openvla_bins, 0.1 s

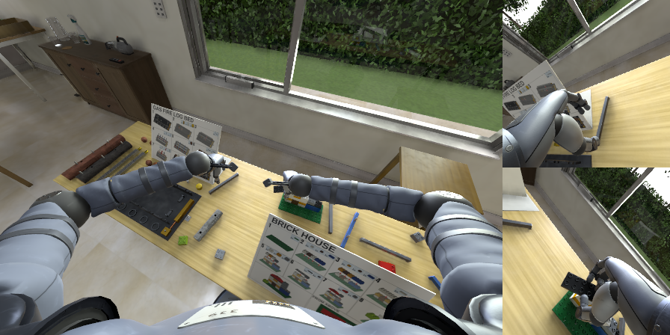R 145 94 760, -1 62 78, 8 -78 62, 16, tips 17 25 107, 17 67 108, 6 45 62, -10 43 56, -22 41 51. L -131 28 740, 0 62 79, -11 78 -61, 54, tips 15 -12 124, 24 -81 126, 6 -81 125, -10 -40 66, -21 -39 60. Base. Head 0 52. Camera 766, 0 -62 -78

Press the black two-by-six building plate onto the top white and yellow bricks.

138 128 127 128 137 138 2 128 128 128 128 128 128 128 128 128 128 128 128 128 128 128 128 128 128 128 128 128 145 128 128 128 128 128 128 128 128 128 128 128 128 128 128 128 128 128 128 128 128
